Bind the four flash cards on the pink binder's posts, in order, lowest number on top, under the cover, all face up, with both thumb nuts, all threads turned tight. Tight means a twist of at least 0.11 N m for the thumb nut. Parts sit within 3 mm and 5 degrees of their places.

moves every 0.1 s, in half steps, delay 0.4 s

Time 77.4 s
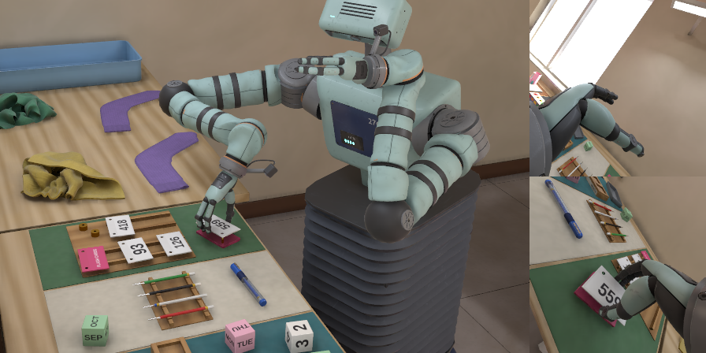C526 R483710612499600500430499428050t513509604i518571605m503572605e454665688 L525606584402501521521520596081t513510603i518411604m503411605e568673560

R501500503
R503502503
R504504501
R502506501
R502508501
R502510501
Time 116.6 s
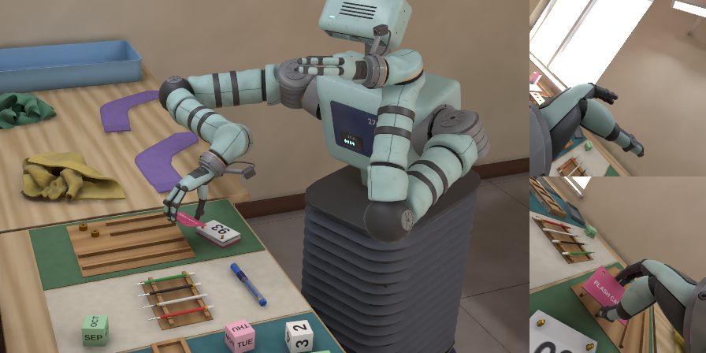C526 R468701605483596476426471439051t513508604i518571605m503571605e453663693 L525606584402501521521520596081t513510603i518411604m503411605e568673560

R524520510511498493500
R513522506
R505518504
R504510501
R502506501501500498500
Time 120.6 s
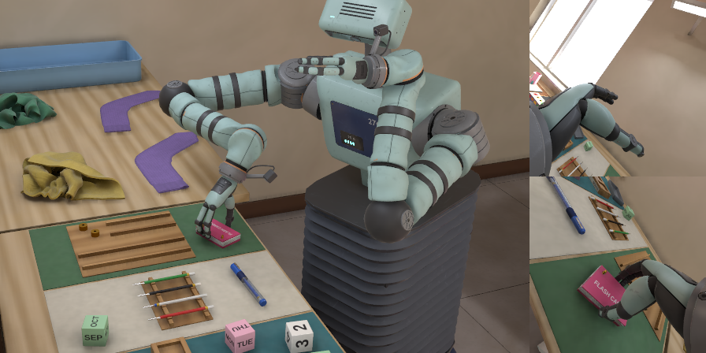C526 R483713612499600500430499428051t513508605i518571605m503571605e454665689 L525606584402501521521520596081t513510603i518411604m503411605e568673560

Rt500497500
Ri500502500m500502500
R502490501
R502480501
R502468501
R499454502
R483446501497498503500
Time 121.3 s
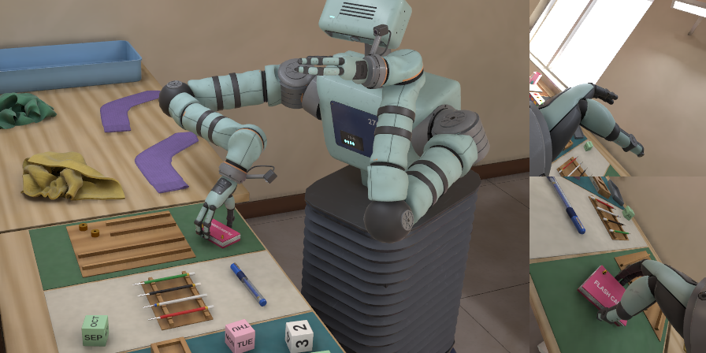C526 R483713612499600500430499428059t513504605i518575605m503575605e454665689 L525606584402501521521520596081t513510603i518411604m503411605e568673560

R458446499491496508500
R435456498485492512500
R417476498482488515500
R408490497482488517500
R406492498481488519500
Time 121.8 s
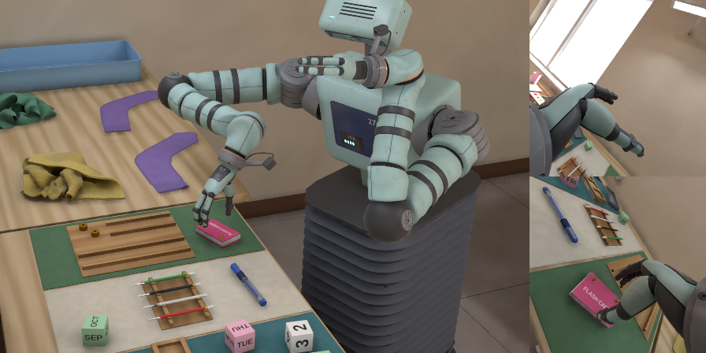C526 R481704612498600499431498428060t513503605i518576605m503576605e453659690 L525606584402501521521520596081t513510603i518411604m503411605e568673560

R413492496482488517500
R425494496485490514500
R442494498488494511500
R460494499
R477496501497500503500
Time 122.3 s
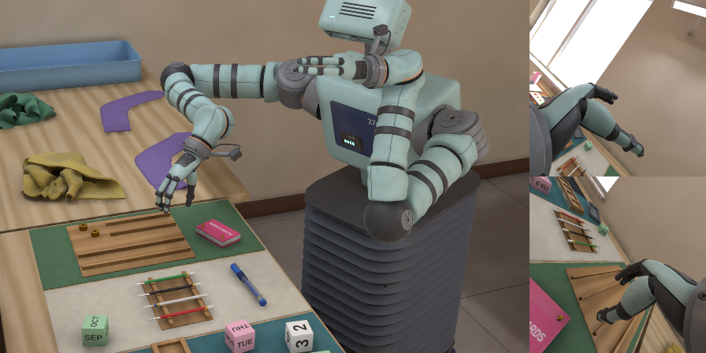C526 R458698611485597483440477423060t513503605i518576605m503576605e453658707 L525606584402501521521520596081t513510603i518411604m503411605e568673560

R492496499
hold
hold
hold
hold
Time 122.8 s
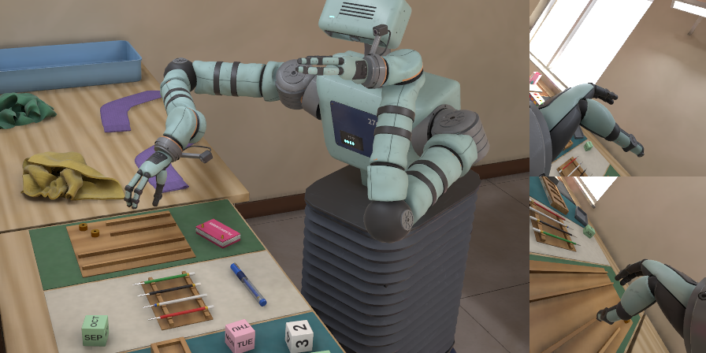C526 R443697610478594473447466422060t513503605i518576605m503576605e454658714 L525606584402501521521520596081t513510603i518411604m503411605e568673560

hold
R504496499
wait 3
Rt500499500i500501500m500499500
Rt500496500i499504500m500490499
Rt500492500i497509500m501474486
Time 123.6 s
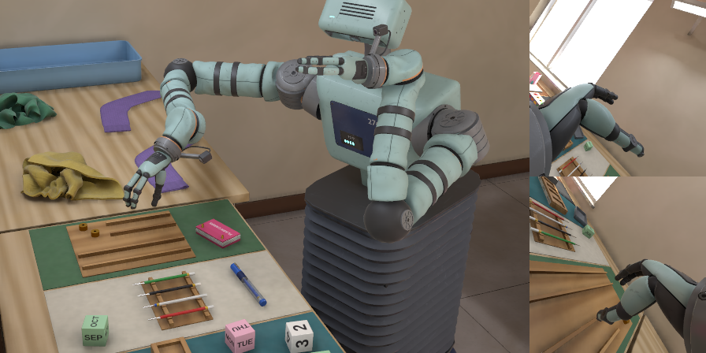C526 R443697610478594473447466423060t513503605i518576605m503576605e454658714 L525606584402501521521520596081t513510603i518411604m503411605e568673560

Rt500489499i496511499m502464467
Rt500490498i496508498m502473462
hold
Rt500497499
Rm500499496
hold
R502498501t500506502i500498501
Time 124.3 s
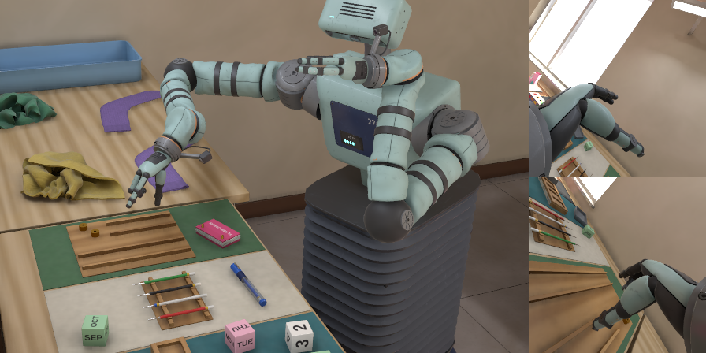C526 R443697610478594473447466423059t513491604i513588604m505538570e454658714 L525606584402501521521520596081t513510603i518411604m503411605e568673560

R494500500501498498500t500513501i500493501
R482502498505496497500t500516501i500488501
R470506496510494495500t500512500i500488500
R460508495513492492500t500511500i500488500e497486484
R447512495516490489500t500512500i500488500
R439514494521488486500t500512500i500488500
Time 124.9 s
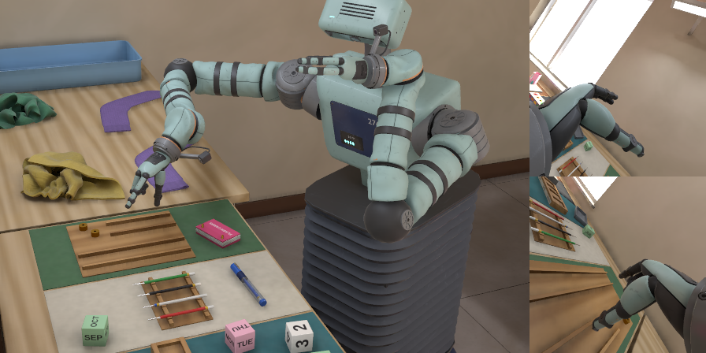C526 R442697610479594473447466422054t513495604i513585605m505537563e454658714 L525606584402501521521520596081t513510603i518411604m503411605e568673560

R439514494521488486500t500502500i500495500
R441512493521488488500t500502499i500496499m500500499
R449514496518490489500t500500499i500497500
R461516498513492492500t500503500i500496500
R475516498t500503500
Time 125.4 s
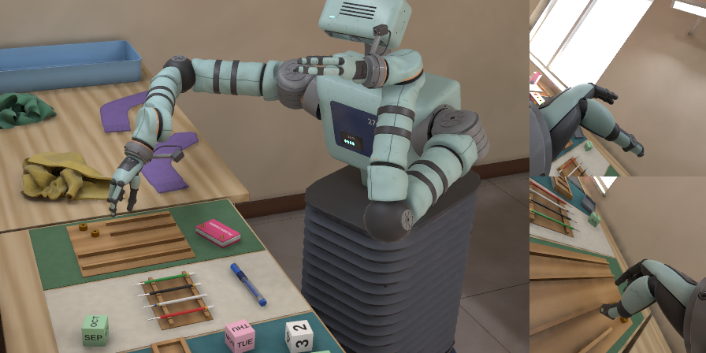C526 R429701609490599486451483414024t513515605i513565605m505537563e453655709 L525606584402501521521520596081t513510603i518411604m503411605e568673560

R488514498t500501500i500499500
R497510501t500505499i500495499m500500499
R502504501t500502500i500499500m500500501
R502500501502500501500t500503500i500497500m500500501
Rt500498501i500501501
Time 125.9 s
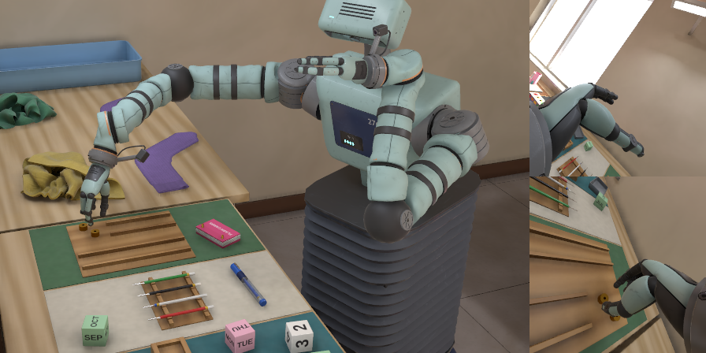C526 R416707608500600499458500409018t513517604i513560605m505536562e452658699 L525606584402501521521520596081t513510603i518411604m503411605e568673560

R504498501500500500500t500499500
hold
hold
hold
hold
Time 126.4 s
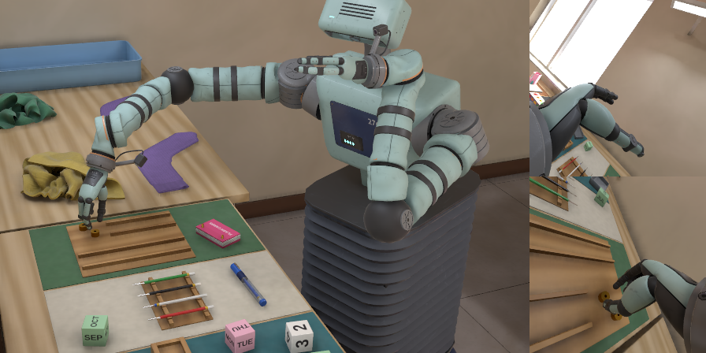C526 R415709608500600500458500409014t513520604i513557605m505536562e452659698 L525606584402501521521520596081t513510603i518411604m503411605e568673560

R503506499t500500501
R503514499
R502516501
R502514501
R502510501
R502506501499500502500
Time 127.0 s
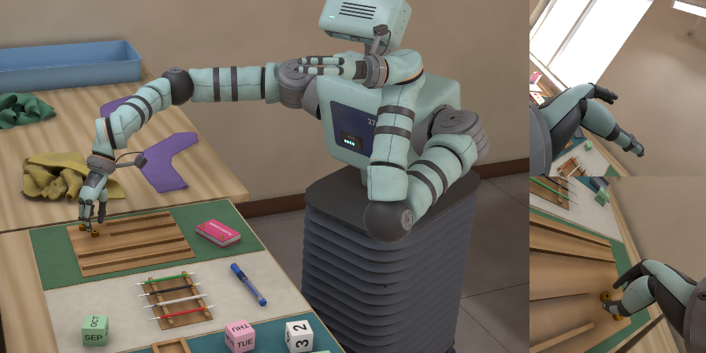C526 R416710608500600500458500409016t513519604i513559606m505536562e452659698 L525606584402501521521520596081t513510603i518411604m503411605e568673560

hold
hold
hold
Rt500506500i500493500
hold
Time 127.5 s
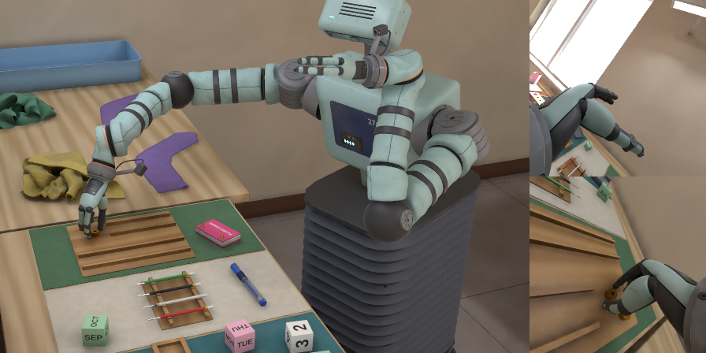C526 R415714608500600500458500409015t513519605i513559606m505536562e453662698 L525606584402501521521520596081t513510603i518411604m503411605e568673560

Rt500506500i500493500
Rt500502499i500496499
Rt500506498i501493498m500500499
Rt501510497i502490496m500500497
R504492501t501511497
R504484501i501491497m500500497
R504472499m500500497
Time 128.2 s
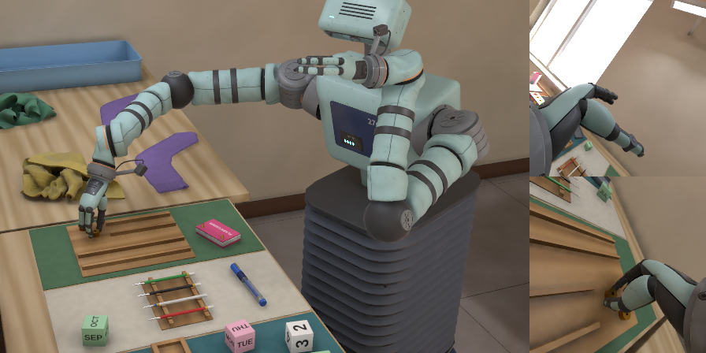C526 R415714608500600500458500409008t513524605i513553606m505536562e453662698 L525606584402501521521520596081t513510603i518411604m503411605e568673560

R506460500
R515454501494498504500m500500497
R527454502485498512500
R541462503479496518500
R559476501474494521500m500500498
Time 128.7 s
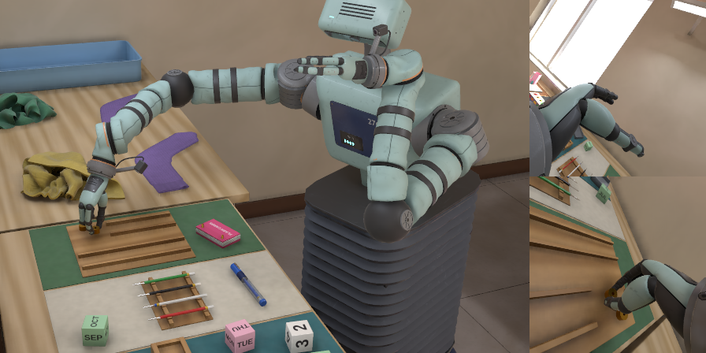C526 R415712608500600500458500409006t513525604i513551605m505537559e452660698 L525606584402501521521520596081t513510603i518411604m503411605e568673560

R574488499474494521500
R587496499474492521500
R595498500479490520500m500501498
R600498497484488518500
R603498494492488510500
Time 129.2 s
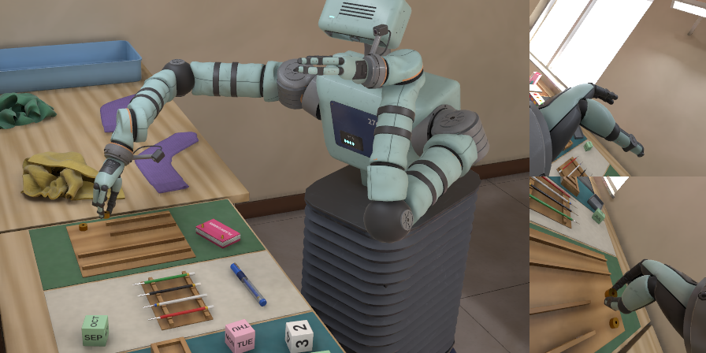C526 R424702608487598485462481409006t513525604i513552605m505537555e453657708 L525606584402501521521520596081t513510603i518411604m503411605e568673560

R603498494503488503500
R601496494514488496500
R597496492523488489500e492488447
R589496492527490484500e492478441
R578496492528492480500e497482440
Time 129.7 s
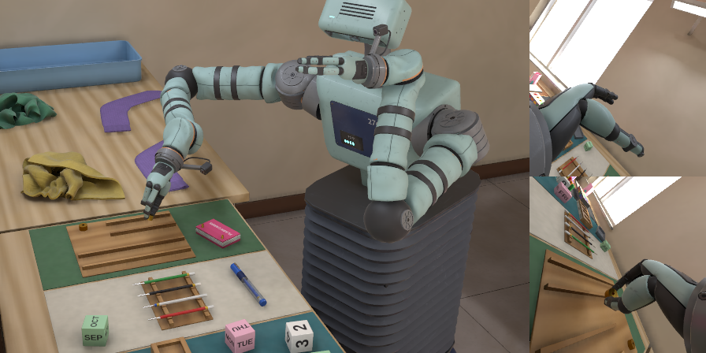C526 R449702606473591467475460412007t513525604i513552605m505538553e454664715 L525606584402501521521520596081t513510603i518411604m503411605e568673560

R567498495528492480500
R554498495525494483500
R544502496520496485500
R533504496515498488500
R522508499509498492500
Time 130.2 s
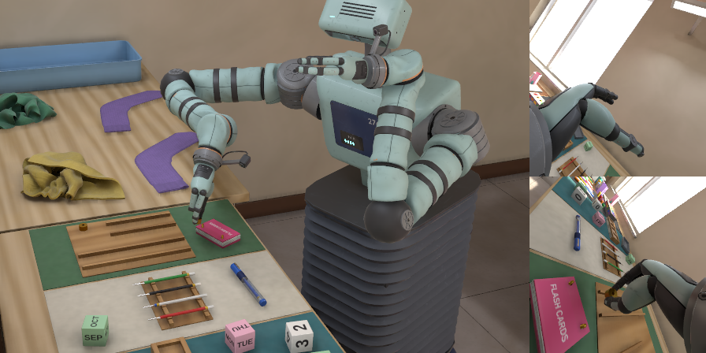C526 R474702604486598483481481404007t513525604i513552605m505538553e453662702 L525606584402501521521520596081t513510603i518411604m503411605e568673560

R515510501
R508510501
R504508501
R502504501
hold
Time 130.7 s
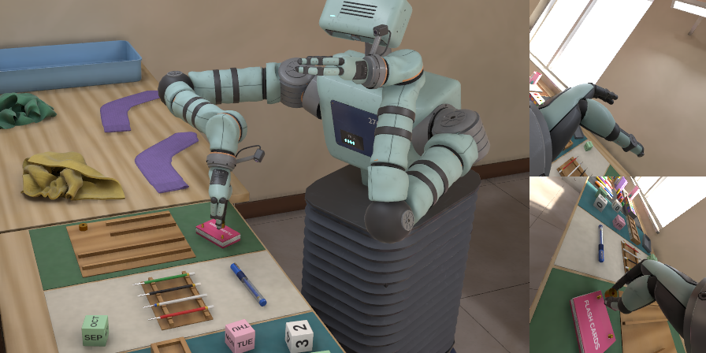C526 R485704603499600500483500401007t513525604i513552605m505538553e453660692 L525606584402501521521520596081t513510603i518411604m503411605e568673560

hold
hold
hold
hold
hold
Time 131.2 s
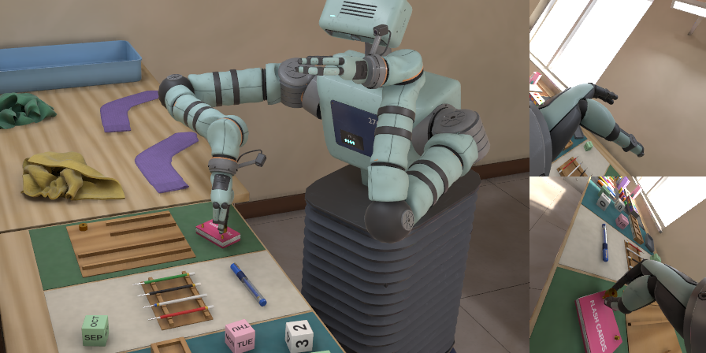C526 R486706603499600500484500401007t513525604i513552605m505538553e453662691 L525606584402501521521520596081t513510603i518411604m503411605e568673560

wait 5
R500500500
R500504500t500510497i502490497
R502508501
R502510501
R502508501
R501506503500502500500
R501504503500508500500
R502502501500514500500
R502498501500522500500
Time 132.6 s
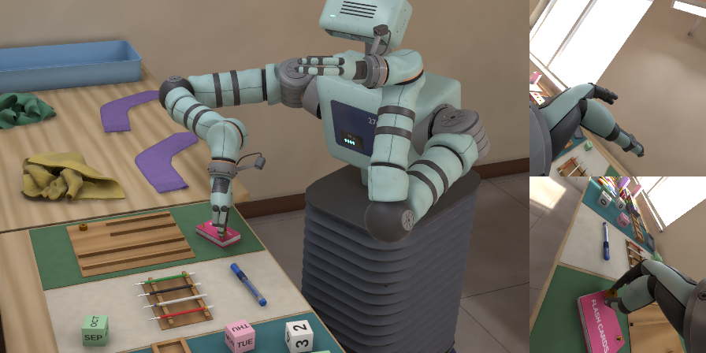C526 R486708603499600500484500401007t513526604i514552605m505538553e453663691 L525606584402501521521520596081t513510603i518411604m503411605e568673560

R502498501500530500500
R502498501500534500500
R502498501500534500500
R502498501499532502500
R502498501499530502500
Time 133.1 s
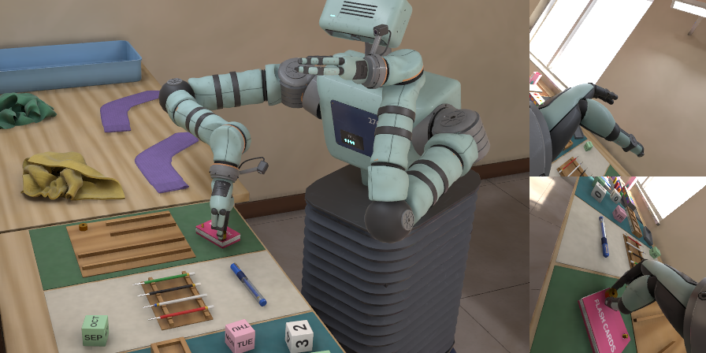C526 R486710603500600500473500404007t512525604i514552605m505538553e454664690 L525606584402501521521520596081t513510603i518411604m503411605e568673560

R502498501500530500500
R502498501500530500500t503510498
R502498501500528500500
R502498501500526500500
R502498501500516500500
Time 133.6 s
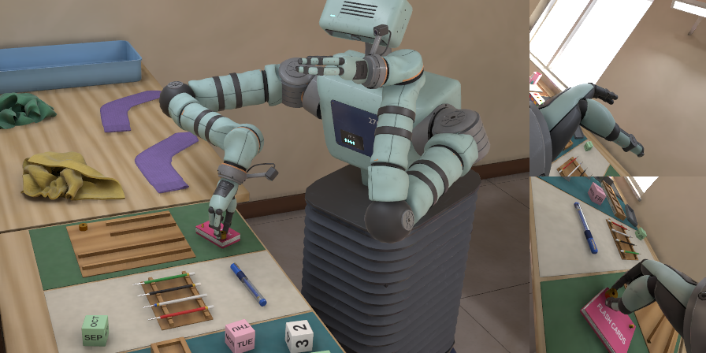C526 R486710603499600500445499417007t511525604i514551605m505538553e455664684 L525606584402501521521520596081t513510603i518411604m503411605e568673560

R502498501502506501500
hold
R502498501500500500500
Rt503508498i501493498
Rt501503499i500498499
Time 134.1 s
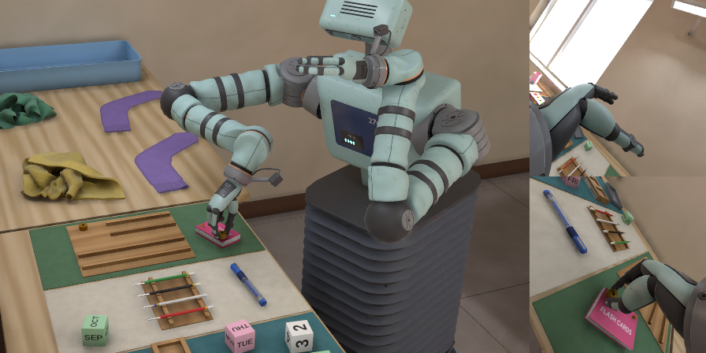C526 R486710603500600500427499432007t512525604i514551605m505538553e456662678 L525606584402501521521520596081t513510603i518411604m503411605e568673560

Rt500499500i500501500
Rt500499500i500501500
Rt500498500i500502500
Rt500498500i500502500
Rt501495500i500505500m500500501
Rt501497500m500499505
Ri499504500m500498506
Rm500499506
R501496503m500500505
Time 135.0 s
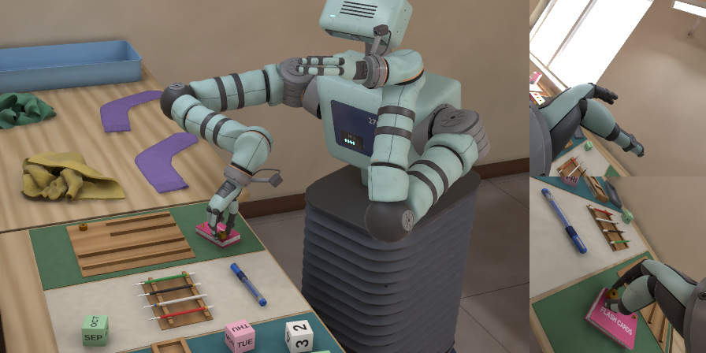C526 R486710603500600500426500432012t511522605i514554605m505538553e456662677 L525606584402501521521520596081t513510603i518411604m503411605e568673560

R501486503m500500502
R501474503m500500502
R495466503497498503500
R484464503491494508500
R470472507485490514500
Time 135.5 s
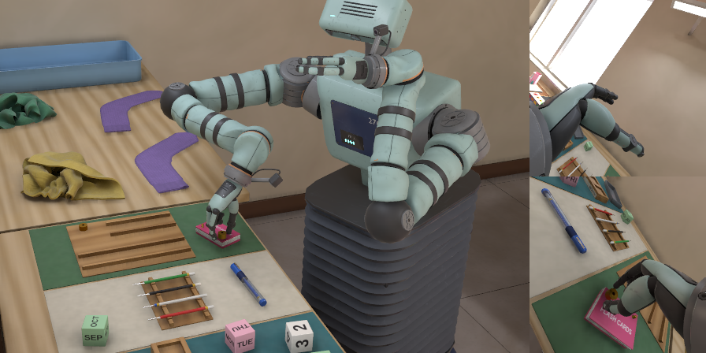C526 R486710603500600500426500432016t512519605i513559605m505536561e456662677 L525606584402501521521520596081t513510603i518411604m503411605e568673560

R456480511482486517500
R447488514480482521500
R443494513480480523500
R439498513484478522500
R437498513486476523500
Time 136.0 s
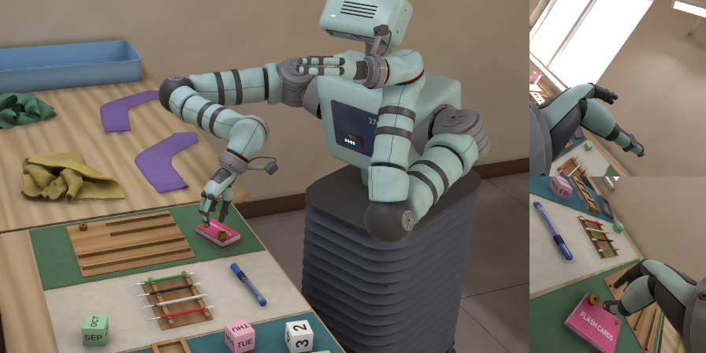C526 R480702604492599492431489429016t512519605i513559605m506536562e454659682 L526606584402501521521520596081t513510603i518411604m503411605e568673560

R433498511489474522500
R430500513493472521500e504478565
R427500511499470516500
R425498511504468514500
R423496510509466509500
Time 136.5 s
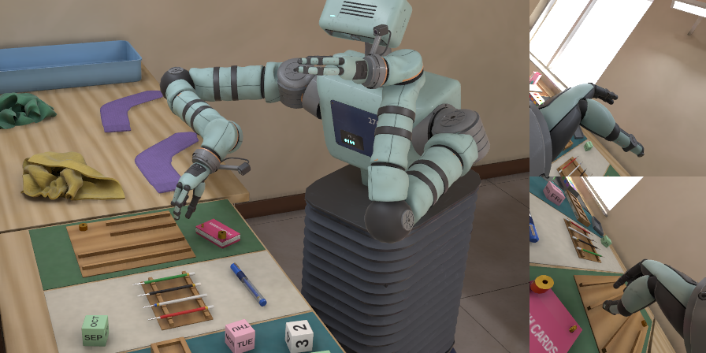C526 R463702607476593474452465420016t512519605i513559605m506536562e453661703 L525606584402501521521520596081t513510603i518411604m503411605e568673560

R425496509515468505500
R436496508516474501500
R448494506515478499500
R449492506516480497500
R449492506516482495500
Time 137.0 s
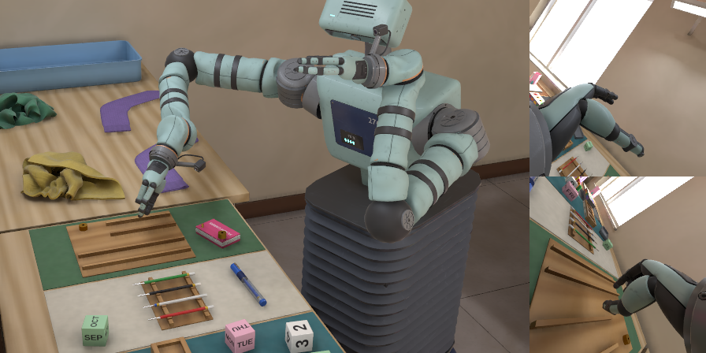C526 R441702610473591470483464408016t512519605i513559605m506536562e454652717 L525606584402501521521520596081t513510603i518411604m503411605e568673560

R453494503517482493500
R451496503520480490500
R446496505521480486500
R446498505522482484500
R451500503520484484500
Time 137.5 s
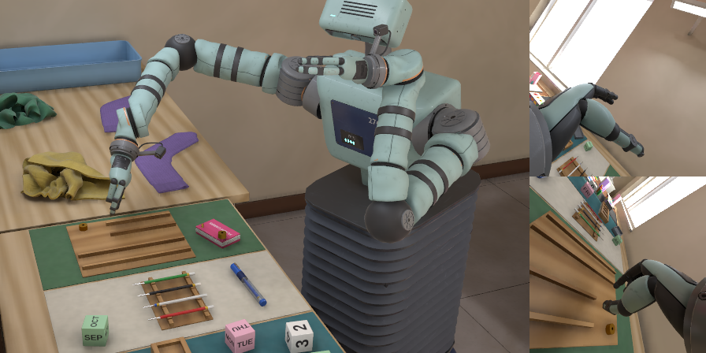C526 R425702613481596479500479402016t512519605i513559605m506536562e455641711 L525606584402501521521520596081t513510603i518411604m503411605e568673560

R463508503516488489500
R473516504511494493500e506536437
R484520505e504536457
R494520504503500499500e504528474
R501512503e503518484
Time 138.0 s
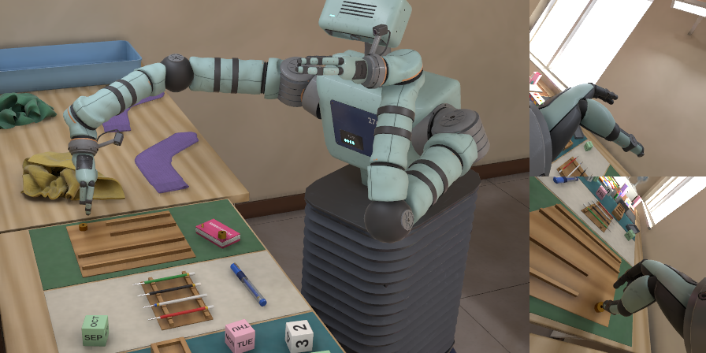C526 R411703614498600496516496401016t512519605i513559605m506536562e453650696 L525606584402501521521520596081t513510603i518411604m503411605e568673560

R506508502e502516488
R504502499e503512491
Re503512491
R504498501
hold
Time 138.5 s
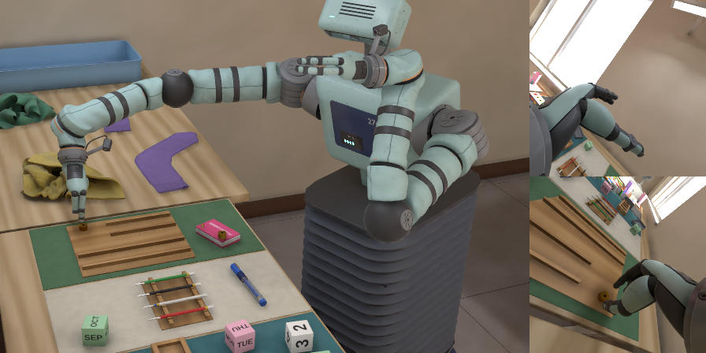C526 R407708615501600499518499402016t512519605i513559605m506536562e453657687 L525606584402501521521520596081t513510603i518411604m503411605e568673560

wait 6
R506496500
hold
hold
R506504500502500501500
R506512500501500503500
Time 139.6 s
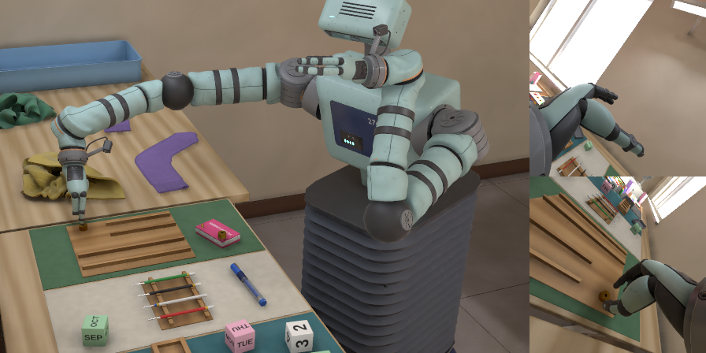C526 R407709615500600500518499402016t512519605i513559605m506536562e453658687 L525606584402501521521520596081t513510603i518411604m503411605e568673560

R504516499
R504514501
R504510501
R504506501
hold
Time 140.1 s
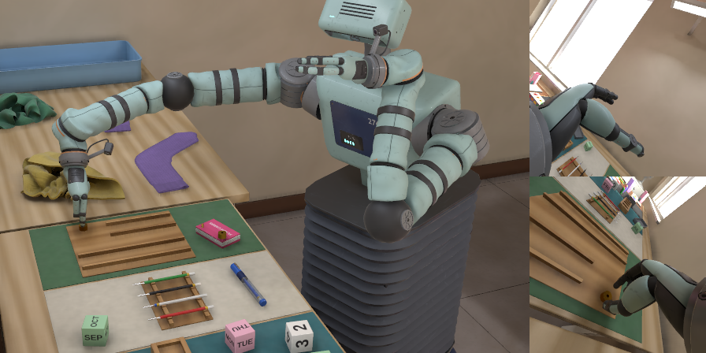C526 R408711615500600500518500402016t512519605i513559605m506536562e453659688 L525606584402501521521520596081t513510603i518411604m503411605e568673560

hold
hold
Rt500505500i500495500
hold
Rt500505500i500495500
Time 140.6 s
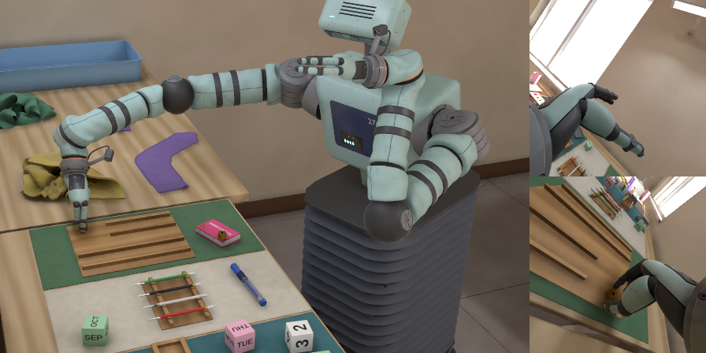C526 R408714615499600500518500402016t512519605i513559605m506536562e454661687 L525606584402501521521520596081t513510603i518411604m503411605e568673560

Rt500505500i500494500
Rt500504500
Rt500502499i500497499
Rt501506498i501494498m500501499
Rt501509497i501491497m500500497
R504492499
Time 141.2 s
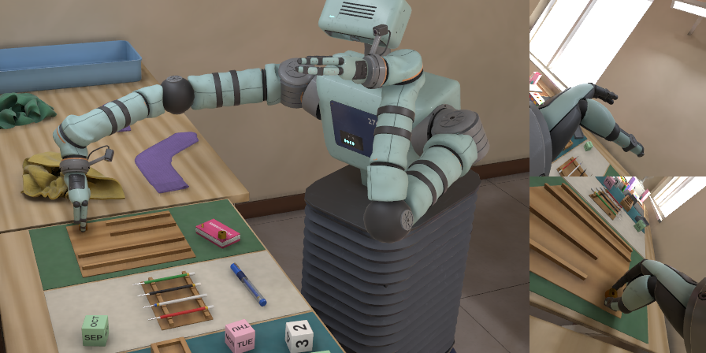C526 R408714615499600500518500402007t512525605i513553606m506536562e454661687 L525606584402501521521520596081t513510603i518411604m503411605e568673560

R506484500t501510497i502490497m500500497
R506472502m500500497
R508460503t501509498
R515454501496498505500m500500497
R525456502488492511500
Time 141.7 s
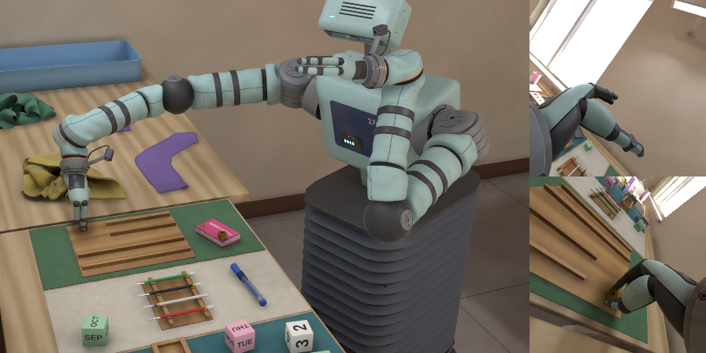C526 R408713614499600500518500402006t513526604i513552605m506536559e454661687 L525606584402501521521520596081t513510603i518411604m503411605e568673560

R539466504484486518500
R551478506483482520500m500500498
R559486505483480520500
R564492504483478520500
R566496503487474521500m500501499e504496539
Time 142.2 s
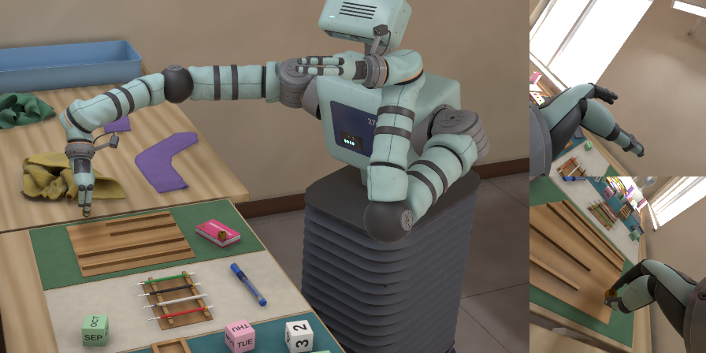C526 R411704614493600494522496403006t513526604i514552605m506537555e453656694 L525606584402501521521520596081t513510603i518411604m503411605e568673560

R566498503491472520500e504494527
R568498504494472517500
R571498502499470516500
R571500502504468514500
R571498501510468508500
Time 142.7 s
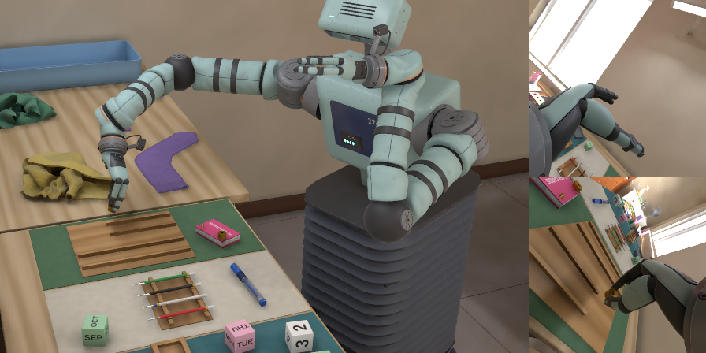C526 R427702615476594478544490411006t513526604i514552605m506537553e453654710 L525606584402501521521520596081t513510603i518411604m503411605e568673560

R571496501514470503500
R570496500517470499500
R566494499521472494500
R561496499522474490500
R559496499523476489500
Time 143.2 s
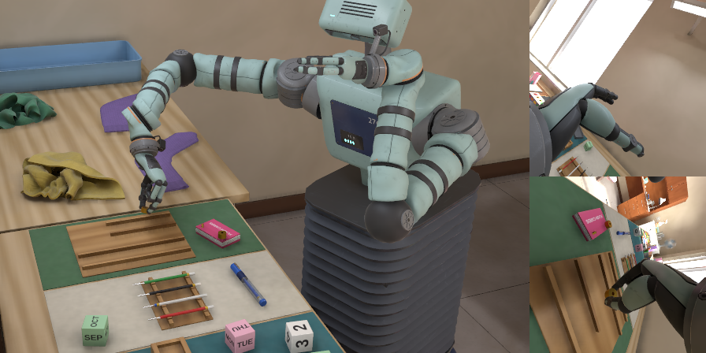C526 R445702615472592473568499427006t513526604i514552605m506538553e454653714 L525606584402501521521520596081t513510603i518411604m503411605e568673560

R558496498522478484500
R553498499520482484500
R547500499520484484500
R538500500515488486500e501500460
R532504500512492489500
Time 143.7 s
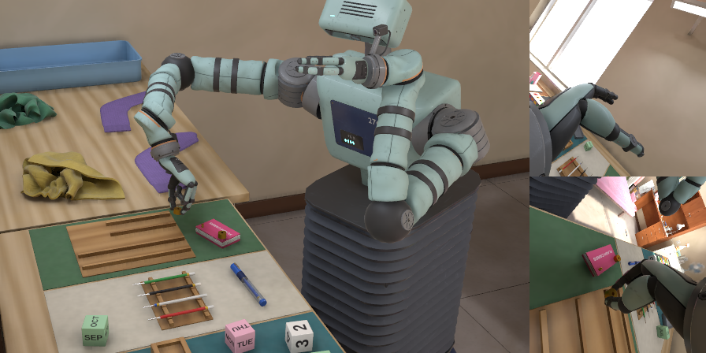C526 R463702615485598486584506447006t513526604i514552605m506538553e453652705 L525606584402501521521520596081t513510603i518411604m503411605e568673560

R523506501509496492500
R515510501
R508510501
R504506501
R501504503
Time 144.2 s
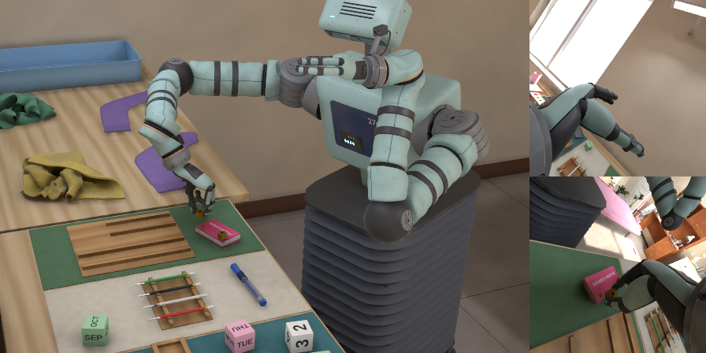C526 R474703615499600500591501458006t513526604i514552605m506538553e452653695 L525606584402501521521520596081t513510603i518411604m503411605e568673560

hold
R502498501
hold
Rt502510497i501491497
hold
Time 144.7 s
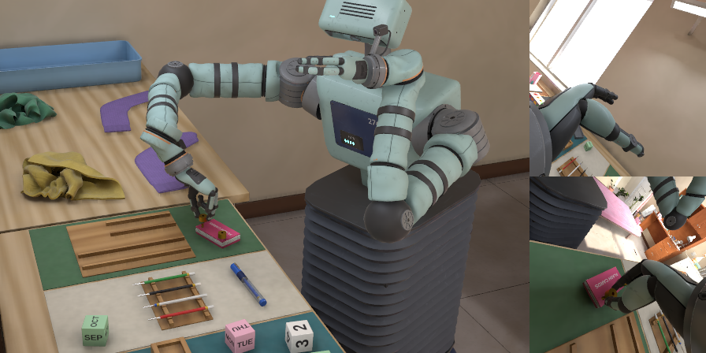C526 R475706615500600500591500458006t513526604i514552605m506538553e453654694 L525606584402501521521520596081t513510603i518411604m503411605e568673560

hold
hold
hold
hold
hold
R499498502
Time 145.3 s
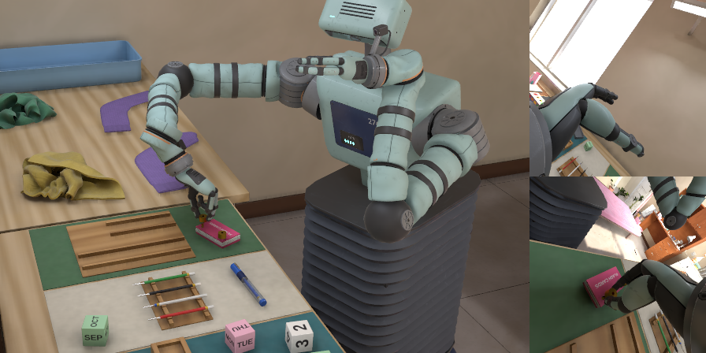C526 R475706615500600500591501458006t513526604i513552605m506538553e453654694 L525606584402501521521520596081t513510603i518411604m503411605e568673560

hold
R502496501
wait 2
R502500501
R502504501
R501506503
R503508503
R504508501
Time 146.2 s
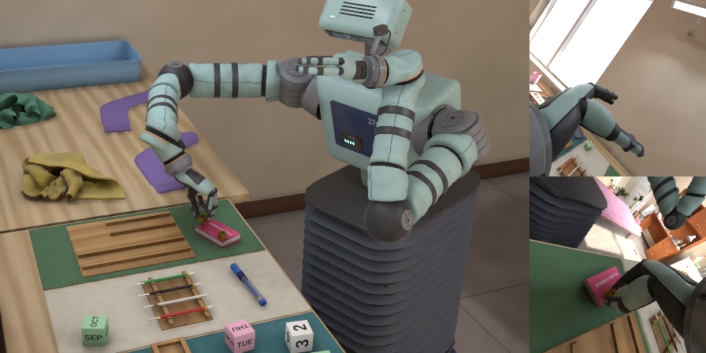C526 R475706615500600500591501458006t513526604i513552605m506538553e453654694 L525606584402501521521520596081t513510603i518411604m503411605e568673560

R503506499
R502502501500506500500
R502502501500514500500
R502500501500522500500
R502498501500530500500
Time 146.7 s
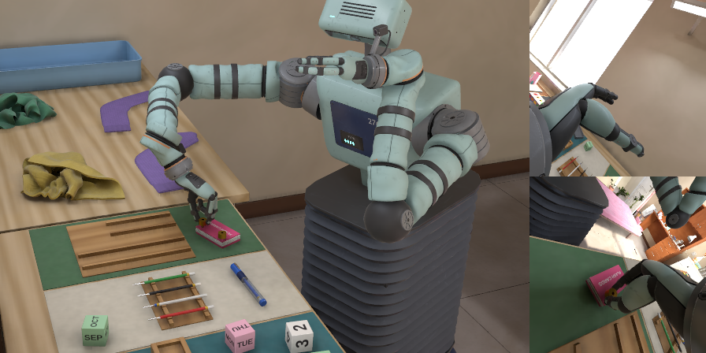C526 R475709615500600500591501458006t513526604i513552605m506538553e453656694 L525606584402501521521520596081t513510603i518411604m503411605e568673560

R502498501500534500500
R502498501500534500500
R502498501500532500500
R502498501498530499500
R502498501497528501500
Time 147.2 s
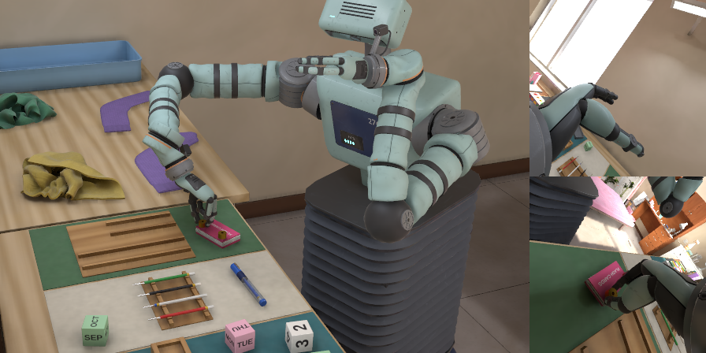C526 R475710615500600501583500444006t513526604i513552605m506538553e452655697 L525606584402501521521520596081t513510603i518411604m503411605e568673560

R502498501499528502500
R502498501500530500500e501484509
R502498501500528500500
R504498501500516500500
hold
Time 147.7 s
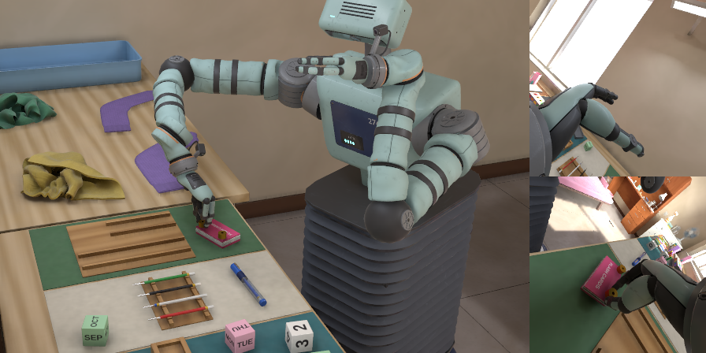C526 R475710615500600500562500422006t513526604i513552605m506538553e452653703 L525606584402501521521520596081t513510603i518411604m503411605e568673560

hold
R502498501500500500500
hold
Lt515493502i501494498m500497500
Lt540468497i502483491m500486497
